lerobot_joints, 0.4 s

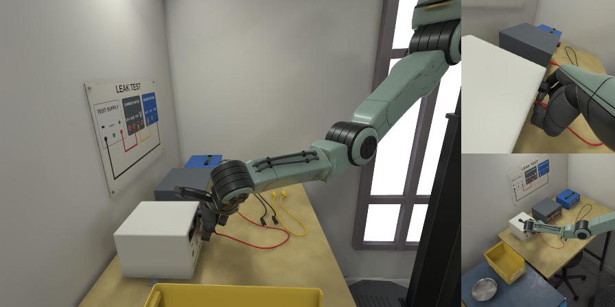R joints -35 50 43 -41 -99 123, 729 275 42, 30 2 -95, 7 -100 0, 0, tips 21 44 128, 25 69 130, 8 54 75, -14 52 68. Torso joints 639. Camera 568 820 457, 14 -94 -32, -99 -13 -5
{"j1.pos": -35.4, "j2.pos": 50.0, "j3.pos": 43.4, "j4.pos": -40.5, "j5.pos": -98.8, "j6.pos": 123.0, "grip.pos": 0, "thumb_x.pos": 21.4, "thumb_y.pos": 44.3, "thumb_z.pos": 128.2, "index_x.pos": 25.1, "index_y.pos": 69.0, "index_z.pos": 130.3, "middle_x.pos": 8.1, "middle_y.pos": 54.0, "middle_z.pos": 75.1, "ring_x.pos": -13.7, "ring_y.pos": 52.3, "ring_z.pos": 67.5, "t1.pos": 639.1}

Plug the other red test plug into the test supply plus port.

{"j1.pos": -35.5, "j2.pos": 49.7, "j3.pos": 44.1, "j4.pos": -40.6, "j5.pos": -98.9, "j6.pos": 122.8, "grip.pos": 0, "thumb_x.pos": 26.2, "thumb_y.pos": 58.4, "thumb_z.pos": 121.0, "index_x.pos": 27.9, "index_y.pos": 52.3, "index_z.pos": 119.6, "middle_x.pos": 8.1, "middle_y.pos": 54.0, "middle_z.pos": 75.1, "ring_x.pos": -13.7, "ring_y.pos": 52.3, "ring_z.pos": 67.6, "t1.pos": 639.1}
